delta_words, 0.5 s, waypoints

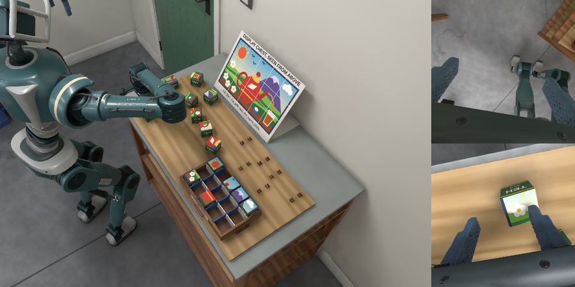R -291 1113 997, 0 100 0, -59 1 81, 64. L -708 907 1423, 0 100 0, 81 0 -59, 110. Base. Camera 2011, 0 81 59, 100 0 0

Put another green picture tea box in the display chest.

R left 12 down 5 away 23 tipaway 1 ccw 4 L right 0 tipaway 0 B500500500
